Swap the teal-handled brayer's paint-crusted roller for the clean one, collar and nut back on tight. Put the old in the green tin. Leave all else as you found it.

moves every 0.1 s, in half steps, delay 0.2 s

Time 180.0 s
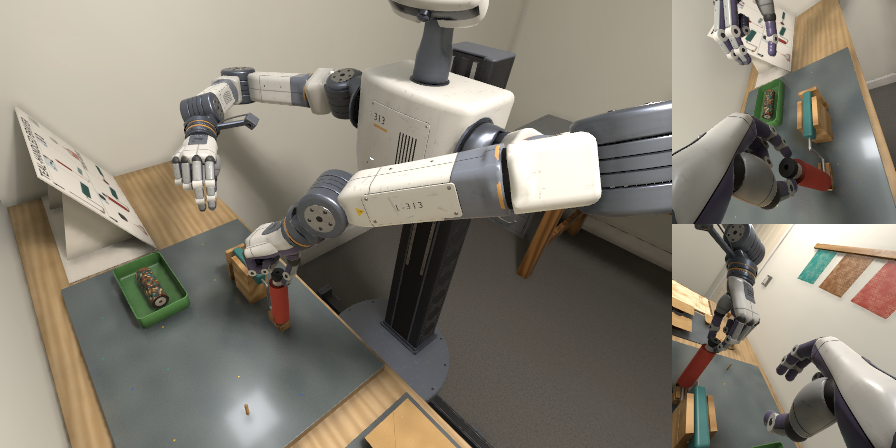C539 R443607393510582444514443419046t515516625i524577626m507577626r490540566l478539559e434594521 L477622363500600500590500457014t513473625i518432625m506456570r490460563l479460557e568541323

Lt501484497i502516497
Lt498485497
Lt497485496i503514496
hold
Lt497484496i504515495
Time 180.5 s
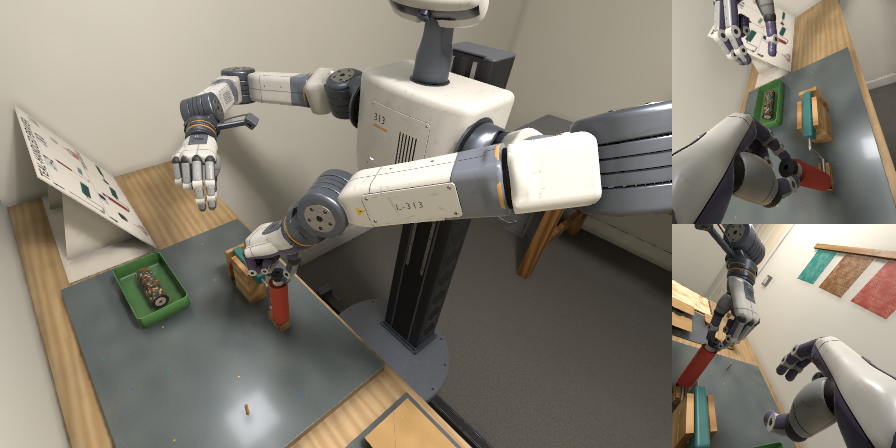C539 R443607393510582444514443419046t515516625i524577626m507577626r490540566l478539559e434594521 L477622363500600500590500457008t515469625i516436625m506456570r490460563l479460557e568541323

Lt498483496i504515495
Li504516495
Lt500482496i502516495
Lt502482497i501516495
Li499516495
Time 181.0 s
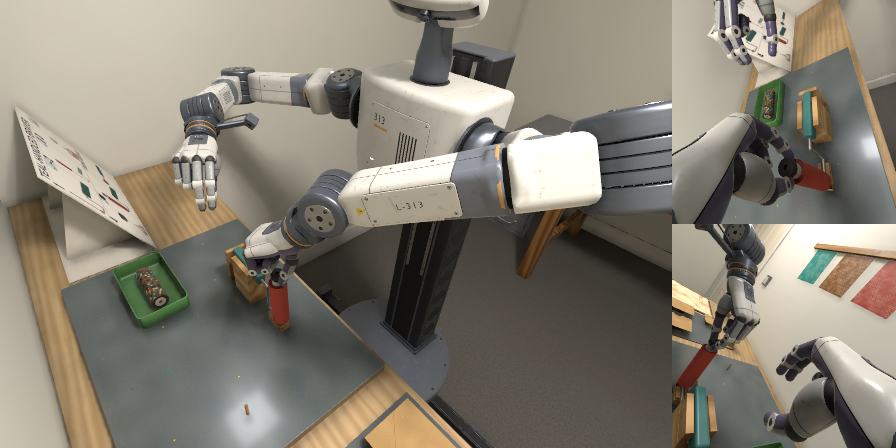C539 R443607393510582444514443419046t515516625i524577626m507577626r490540566l478539559e434594521 L477622363500600500590500457005t507467625i523438625m506456570r490460563l479460557e568541323

Lt504490499i499509497
Lt500498500i501502499
Lt497503500i504497500
Lt498504500i503496500
Lt503507500i498493500
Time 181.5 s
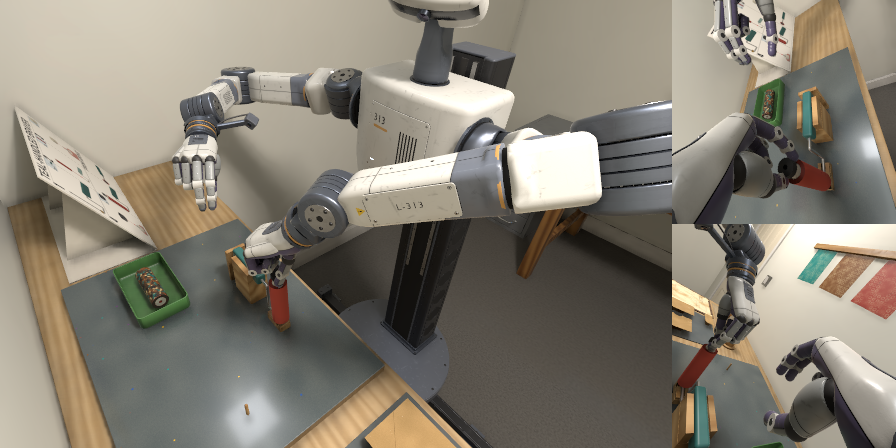C539 R443607393510582444514443419046t515516625i524577626m507577626r490540566l478539559e434594521 L477622363500600500590500457000t501463624i528442625m506456570r490460563l479460557e568541323

Lt510509500i491492500
Lt513508500i487493500
Lt499499500i501501500
Lt501500501i498500501m500500502r500500501
Lt505502500i496500501m500500504r500500502l500500502
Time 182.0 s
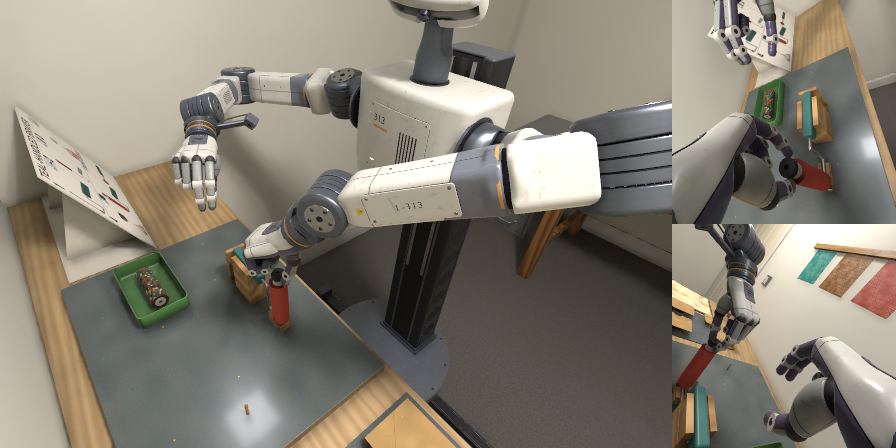C539 R443607393510582444514443419046t515516625i524577626m507577626r490540566l478539559e434594521 L477622363500600500590500457013t510472624i520432625m506456570r490460563l479460557e568541323

hold
Lt506504499i495498500
Lt502509501i499490501m499499507
Lt500520502i502478502m498491530
Lt500532500i504473501m497463547r500500501
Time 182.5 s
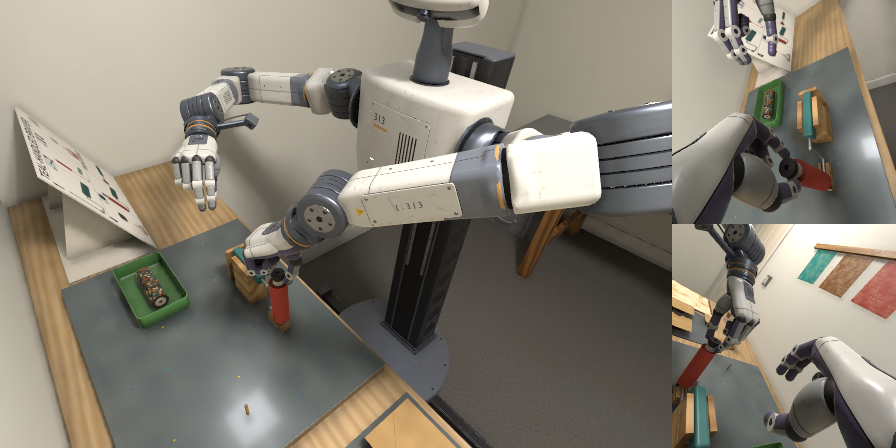C539 R443607393510582444514443419046t515516625i524577626m507577626r490540566l478539559e434594521 L477622363500600500590500457016t515474624i516432626m506456574r490460565l479460559e568541323

Lt501527499i505474498m500442542l500501500
Lt501517497i505485497m502447521
Lt500510497i504490497m503474505
Lm501489499
hold
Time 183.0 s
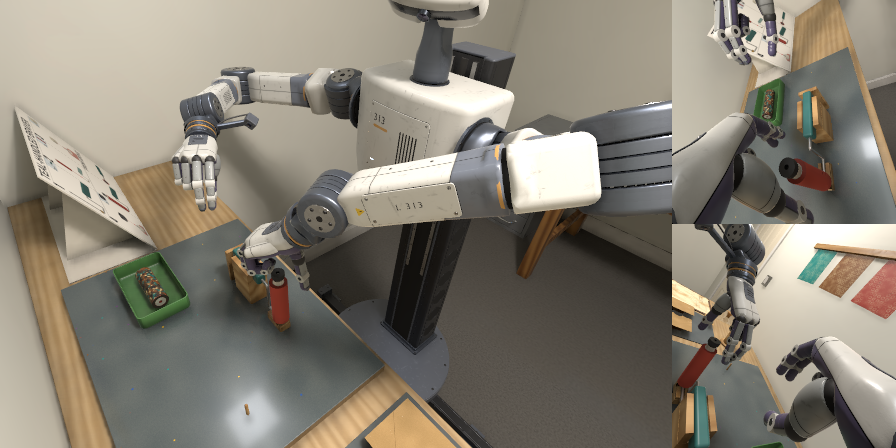C539 R443607393510582444514443419046t515516625i524577626m507577626r490540566l478539559e434594521 L477622363500600500590500457093t516507624i522399626m506400626r490460566l478461559e568541323

hold
L500500500498492501500t500490502i500505500m500507500e499492506
L500500500498484501500t500482501i500511500m500513500e499482511
L500500500500478500500t500483501m500513500e497474518
L500498500500472500500t500488500m500512500e495470522
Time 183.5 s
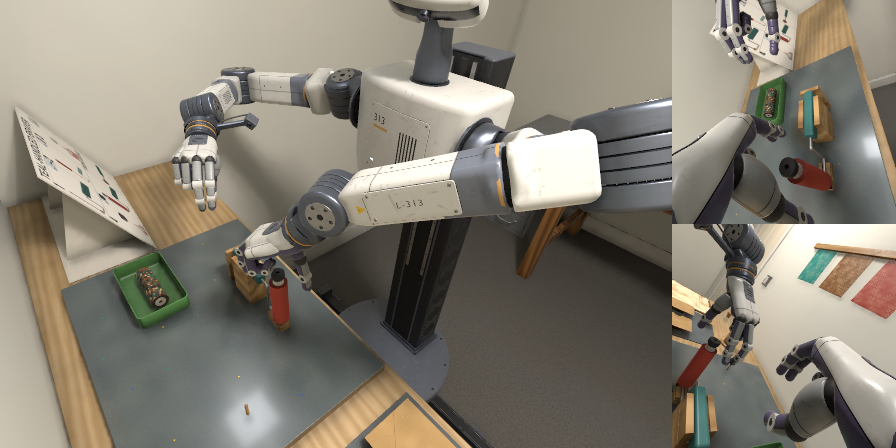C539 R443607393510582444514443419046t515516625i524577626m507577626r490540566l478539559e434594521 L477622363500600500592500460093t515508624i523401626m506398625r490460566l478461559e568541323

L500500500500468500500t500487500i500507499m500512500e494476518
L500500503500466500500t500485500i500512500m500512500e495488509
L500500500500466500500t500487500i500513500m500512500e494498502
L500500500500464500500t500491500i500512500m500512500e493504498
L498500501500464500500t500499500i500511500m500510500e492508496
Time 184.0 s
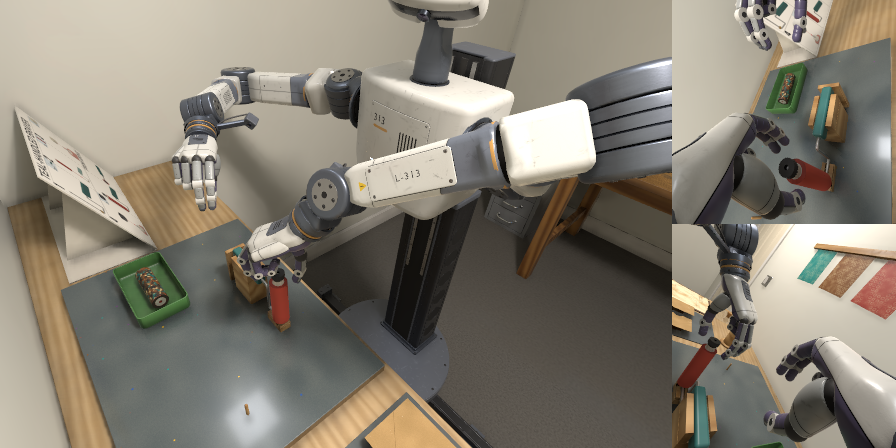C539 R443607393510582444514443419046t515516625i524577626m507577626r490540566l478539559e434594521 L477622363500600500599500486051t515484624i523416625m506418625r490460566l478461559e567535327

L498500501500466500500t500499500i500505500m500505500e489514496
L498498501500468500500t500498500i500505500m500502500e489514493
L500498500500470500500t500497500i500501500m500501500r500500499e488516492
L500500500500478500500t500498500i500502500r500501500
L500502500500484500500t500497500i500502500m500502500r500500499e491512495
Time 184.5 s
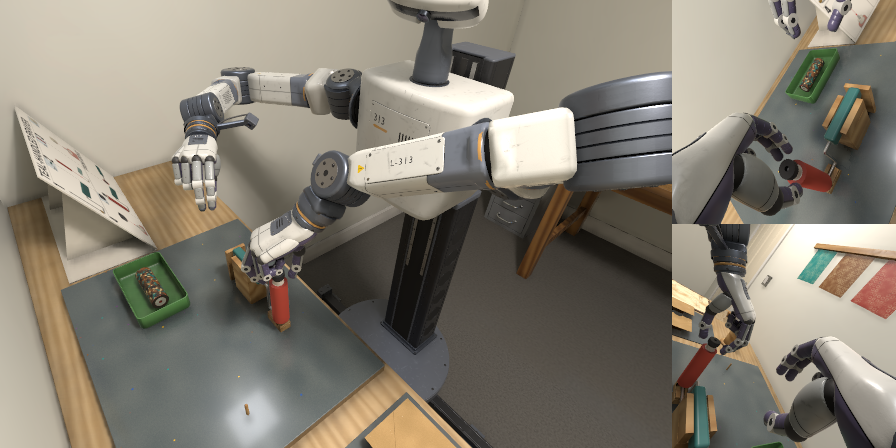C539 R443607393510582444514443419046t515516625i524577626m507577626r490540566l478539559e434594521 L477622363500600500599500516035t515478624i523428625m506429625r490460566l478461559e565538326

Lt500499500i500501500m501500500r500500501
hold
Lt500501500m500499500
L500498500
hold
Lt500489500i500511500m500511500
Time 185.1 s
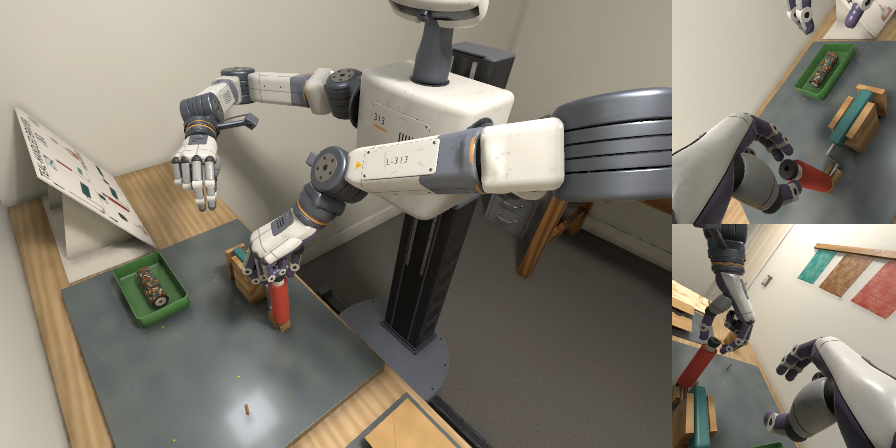C539 R443607393510582444514443419046t515516625i524577626m507577626r490540566l478539559e434594521 L477622363500600500597500525031t515476624i523430625m507430625r490460566l478461559e563540325

Lt500494499i500503500m500502500r500500499
Lt500496500i500504500m500503500
Lt500499500i500502500m500501500
Lt501489497i499508498m500507498r500500498l501500499
Lt502479493i499512496m500511496r500500497l501500497
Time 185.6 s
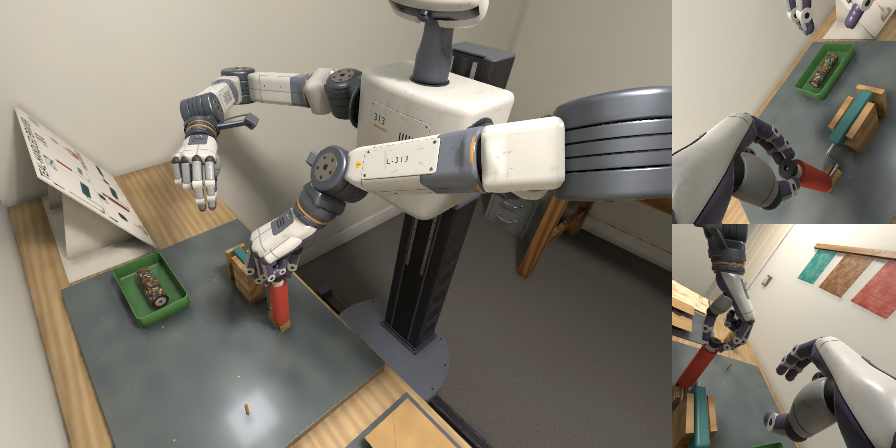C539 R443607393510582444514443419046t515516625i524577626m507577626r490540566l478539559e434594521 L477622363500600500597500525022t515471624i523435625m506434625r490460566l478461559e563540325

Lt502478492i499510496m500510496
Lr500500497
Li498509497m499509496r500500497l501499498
Ll501499498
Li498510497r500500497l500499498
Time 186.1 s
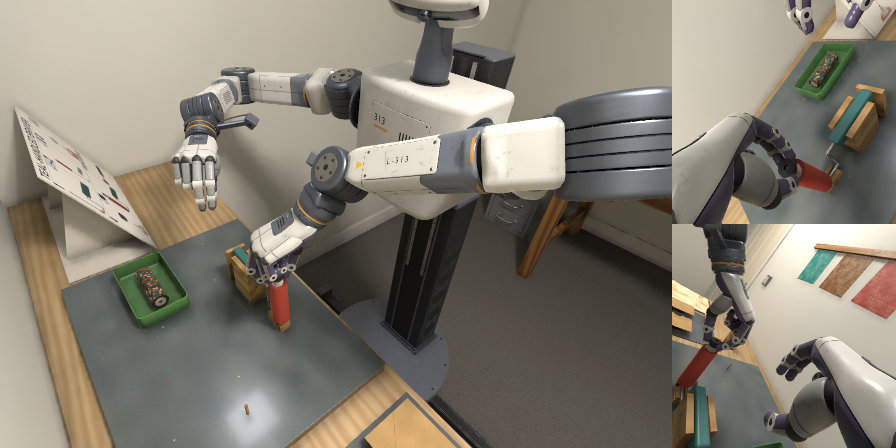C539 R443607393510582444514443419046t515516625i524577626m507577626r490540566l478539559e434594521 L477622363500600500597500525015t515468624i524439625m507438624r490460562l479461556e563540325

Lt502479492m500510496l500500498
Lt502477492i498511496r500499497l500500498
Ll500499498
Lr500499498
L500500500500504500500
L500500500500526500500t502477491r500499499l500499499
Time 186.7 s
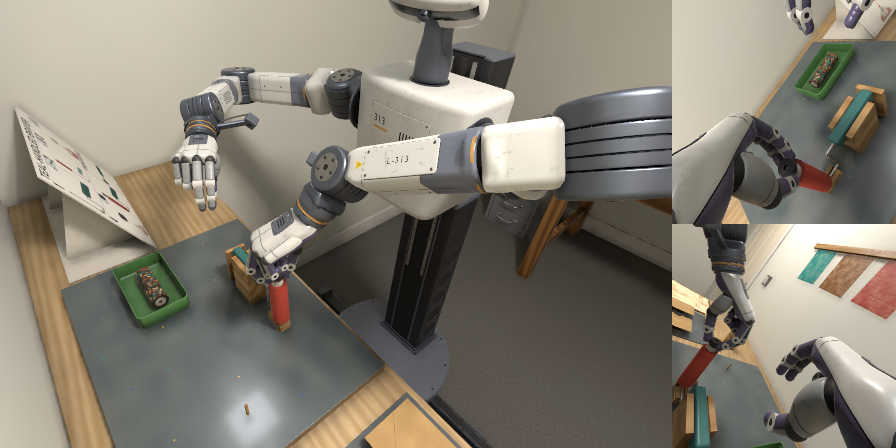C539 R443607393510582444514443419046t515516625i524577626m507577626r490540566l478539559e434594521 L477622363500600500597500525014t515468624i523439625m506438624r490459558l479460552e563540325

L500500500500550500500
L499500498500562500500e527520483
L499500498500564500500r499499499
L499500498500564500500e516542475
L498500501500564500500
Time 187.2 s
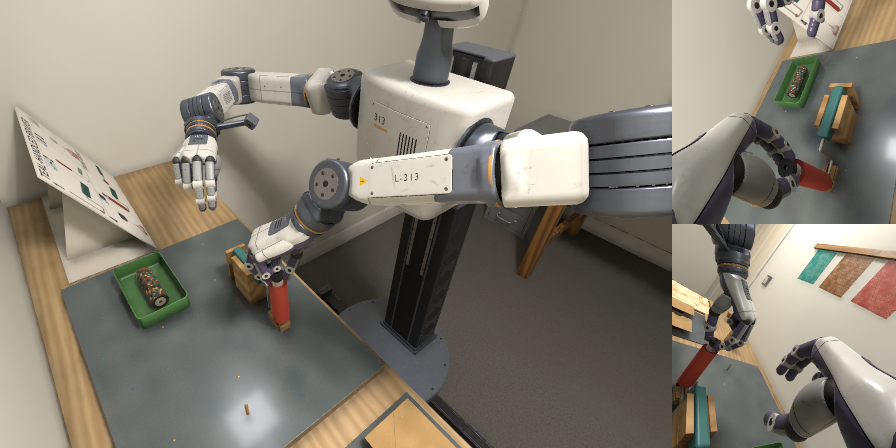C539 R443607393510582444514443419046t515516625i524577626m507577626r490540566l478539559e434594521 L477622363500600499600500490014t515468624i523439625m506438624r490458557l478458551e567542323

L500500500500566500500
L500500500500566500500e492542483
L499500498500566500500e476524496
L498500501500566500500e469520499
L498500501502566499500
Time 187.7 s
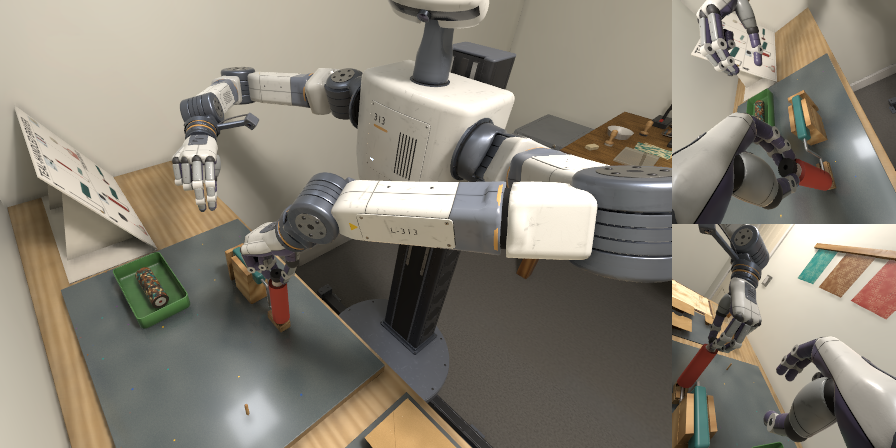C539 R443607393509582444514443419046t515516625i524577626m507577626r490540566l478539559e434594521 L477622363500600499578500438014t516468624i523439625m506438624r490458556l478458551e569554317

L498500501502562499500e457518504
L498500501499540498500
L500500503499516498500
hold
hold
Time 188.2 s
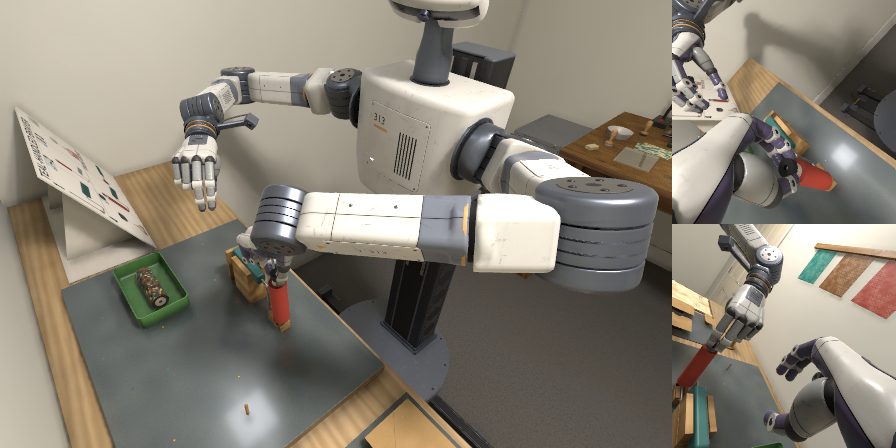C539 R443607393509582444514443419046t515516625i524577626m507577626r490540566l478539559e434594521 L477622363499600499542500409014t516468624i523439625m506438624r490458556l478458551e561558317

Lt500477491r500499500
Lt500488496i499506498m500505498
Lt501500500i500501500m500501500r500501500
Lt500502500i500498500m500498500r500501500
Lt500503500i500495500m500496500
Lt499507500i500491500m500491500r500501502l500501501
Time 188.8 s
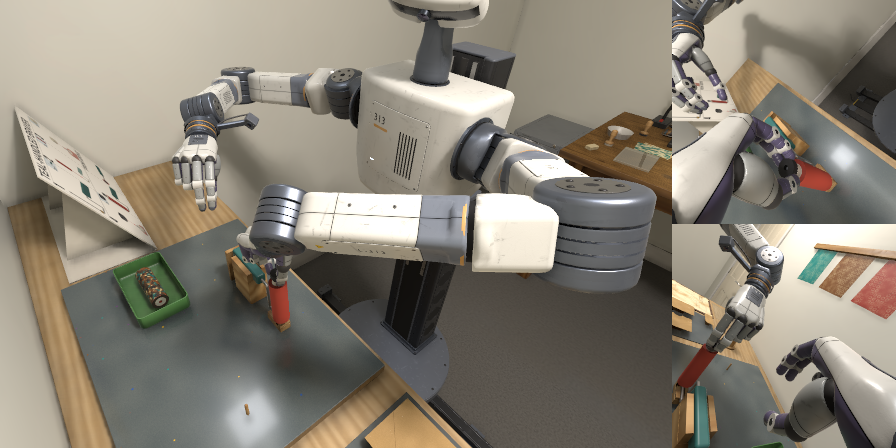C539 R443607393510582444514443419046t515516625i524577626m507577626r490540566l478539559e434594521 L477622363500600500542500409016t516469624i523439625m506438624r490457556l478458551e560558317

Lt499508500i500491501r500502503l501503503
Lt499506500i500494500r500501506l501502505
Lt500502500i500498500l500501503
Lr500500503l500500502
Lt500499500r500500502l500500502
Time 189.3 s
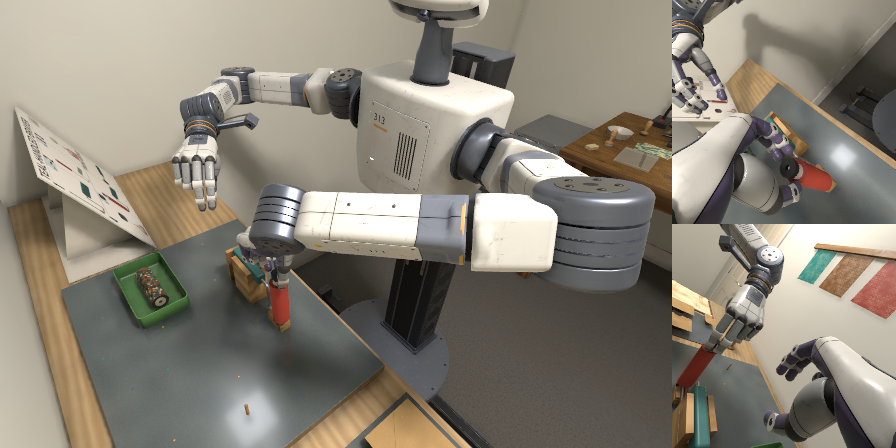C539 R443607393510582444514443419046t515516625i524577626m507577626r490540566l478539559e434594521 L477622363500600500542500409034t515478624i524429625m506429625r490460560l479461554e560558317

Lr500500502
Lr500500502
Lr500500502l500500502
Li500499500m500499500r500500502l501500502
L500500500500492500500t500493499i500503500m500502500r500500501
L500500500500482500500t499500500i500499500m500499500r500500501
L500500500500472500500t500491498i500504499m500504499r500500499l500500499
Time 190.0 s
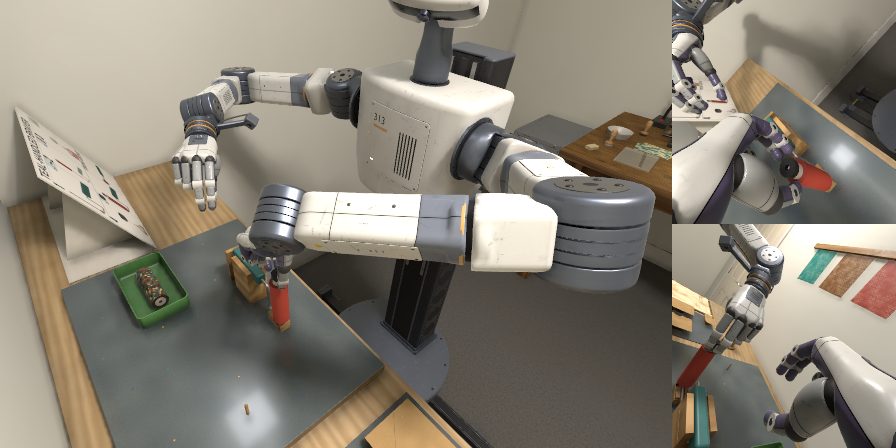C539 R443607393510582444514443419046t515516625i524577626m507577626r490540566l478539559e434594521 L477622363500600500542500409034t515477624i524429625m506428625r490460565l479461559e560558317

L502500499500466500500t500503500i500499500m500500501r500500501l500500501
L500500500500462500500t500502501
L500500500500460500500i500499501m500499501r500500501l500500501
L500500500498460501500t500502501
L500500500498462501500
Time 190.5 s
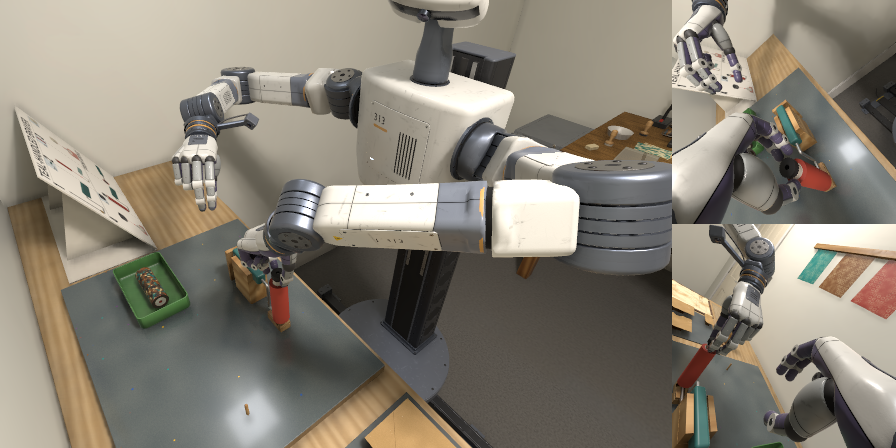C539 R443607393510582444514443419046t515516625i524577626m507577626r490540566l478539559e434594521 L477622363501600500566499425031t515475624i524430625m506430626r490460566l479461560e565553318

L501500502501460502500
L500500500501460502500
L500500500500462500500e498444535
L500500500499462498500e497460528
L501500502500460500500e501480514
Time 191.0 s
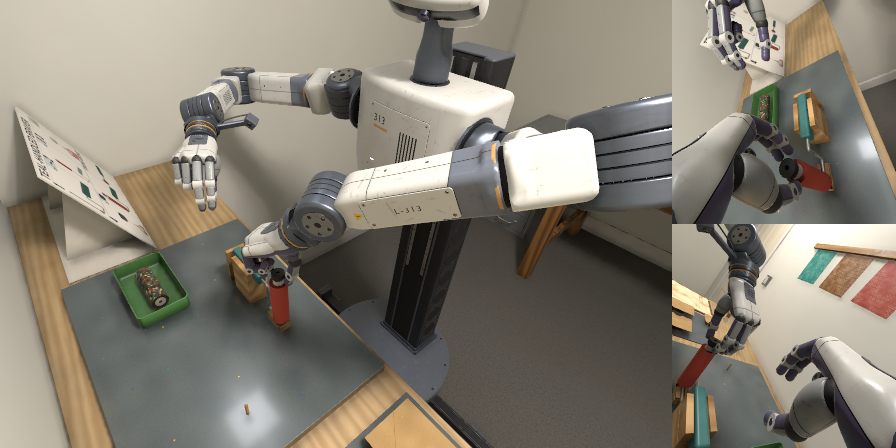C539 R443607393510582444514443419046t515516625i524577626m507577626r490540566l478539559e434594521 L477622363500600500588500453032t515476625i523430626m506430625r490460566l479461560e567541323

L501500502500460500500e501492504
L500500500500460500500e498498501
L500500500500460500500e494502499
L498500501500460500500e493506498
L498498501500464500500e492510496
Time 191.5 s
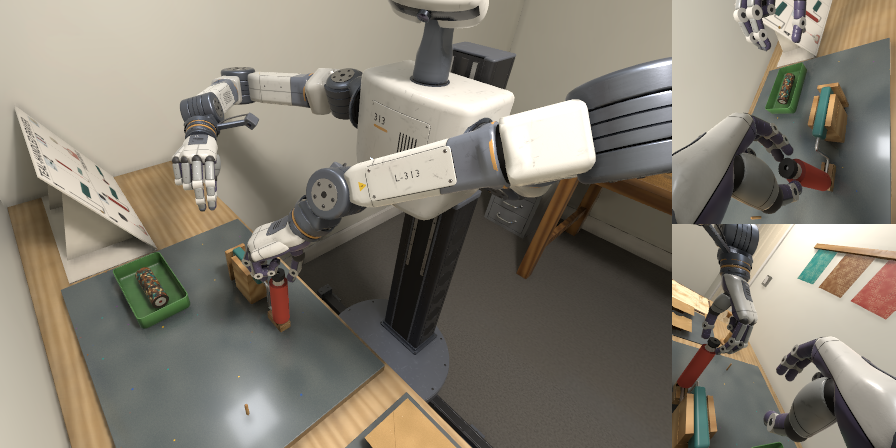C539 R443607393510582444514443419046t515516625i524577626m507577626r490540566l478539559e434594521 L477623363500600500599500486032t515476625i523430626m506430625r490460566l479461560e567535327

L500500500500472500500
L500500500500480500500e493508495
hold
L499500498500496500500
hold
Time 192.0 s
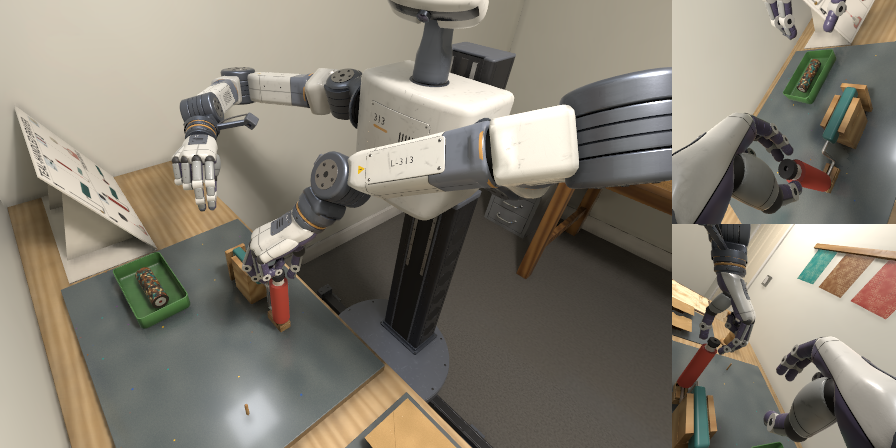C539 R443607393510582444514443419046t515516625i524577626m507577626r490540566l478539559e434594521 L477622363500600500599500511032t515476625i523430626m506430625r490460566l479461560e565537326

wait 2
Lt500494500i500511500m500511500
hold
Lt500494500i500506500m500506500
Lt500495500i500503500m500503500
Lt501491497i499505498m500504498r500500499l500500499
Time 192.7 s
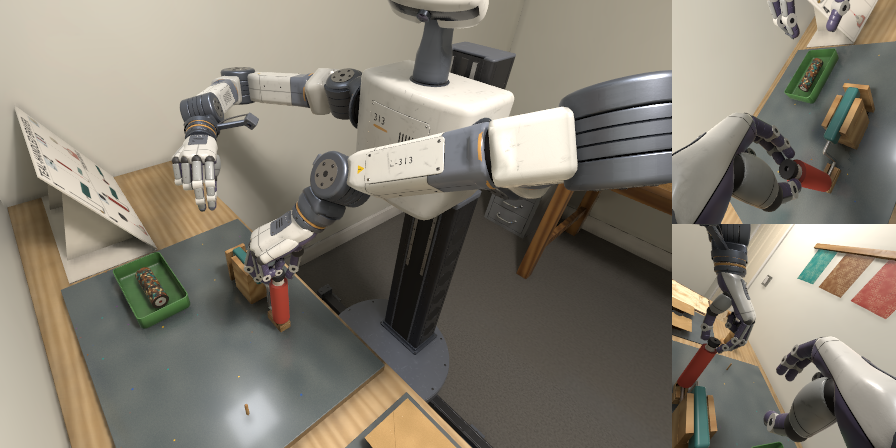C539 R443607393510582444514443419046t515516625i524577626m507577626r490540566l478539559e434594521 L477622363500600500599500512020t515473625i524437626m506437626r490460566l479461560e565538326

Lt502482494i498511496m499509496r500500497l501500497
Lt503475490i498514494m499512493
Li498513495m499511495r500500497
Lt503476491i498514495m500511495r500500497l501500497
hold
Lr500500497
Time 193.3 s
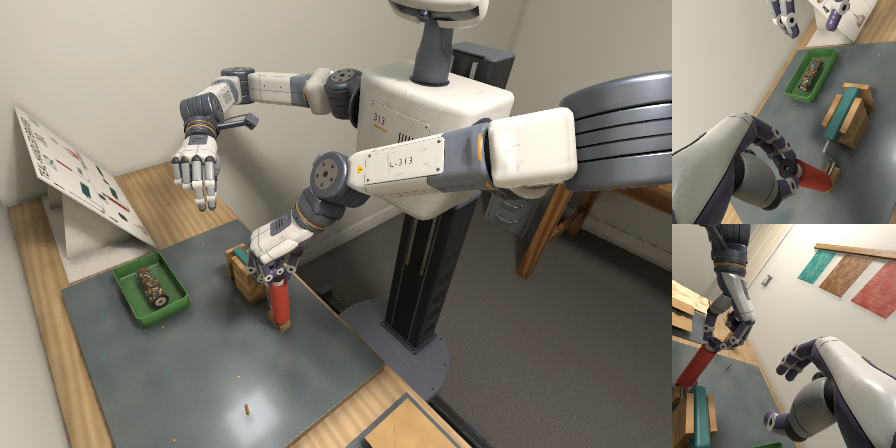C539 R443607393510582444514443419046t515516625i524577626m507577626r490540566l478539559e434594521 L477622363500600500599500512014t514469624i524440625m506441624r490460563l479461557e565538326

Lr500500497l500500498
hold
Lt504476491r500499497l500499498
hold
L501500502500504500500
L500500503500526500500r500499499l500499499e515530477
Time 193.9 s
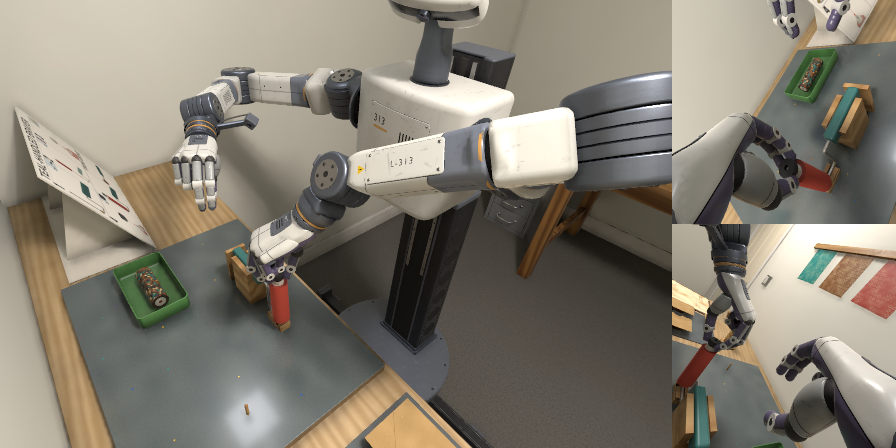C539 R443607393510582444514443419046t515516625i524577626m507577626r490540566l478539559e434594521 L477622363500600500599500512014t515469624i524440625m507441625r490460558l479460553e565538326

L500500500500548500500
L499500498500560500500e522540472
L499500498500564500500m499510496r499499499l500499499
L498500501501564502500
L500500500501564502500
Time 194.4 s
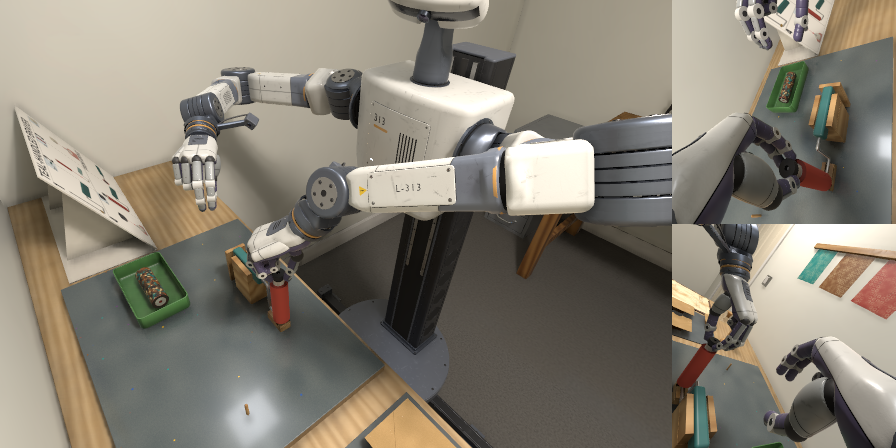C539 R443607393510582444514443419046t515516625i524577626m507577626r490540566l478539559e434594521 L477622363500600499598500479014t515470624i524440625m507441624r490459557l479459551e568543322

L500500500500564500500e489542483
L500500500500564500500e479518496
L498500501500564500500e472516500
L501500502500560500500e468514502
L501500502500540500500
